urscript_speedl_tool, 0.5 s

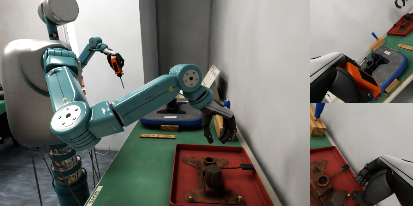R 171 281 476, 0 100 0, 99 0 15, 20, tips 15 29 124, 24 64 125, 7 64 125. L -263 143 1225, 20 98 -5, -94 21 26, 36, tips 15 -22 124, 21 -72 126, 4 -73 125. Base. Camera 492, -2 32 95, 100 5 0

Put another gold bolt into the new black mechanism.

speedl(in_tool([0.000, 0.000, 0.000, 0.00, 0.00, 0.00]), a=5) # right
rq_move(201) # right
set_thumb([0.000, 0.000, 0.000]) # right
set_index([0.000, 0.000, 0.000]) # right
set_middle([0.000, 0.000, 0.000]) # right
speedl(in_tool([0.000, 0.000, 0.000, 0.00, 0.00, 0.00]), a=5) # left
rq_move(199) # left
set_thumb([0.000, 0.000, 0.000]) # left
set_index([0.000, 0.000, 0.000]) # left
set_middle([0.000, 0.000, 0.000]) # left
set_base([-0.003, -0.001, -0.007])
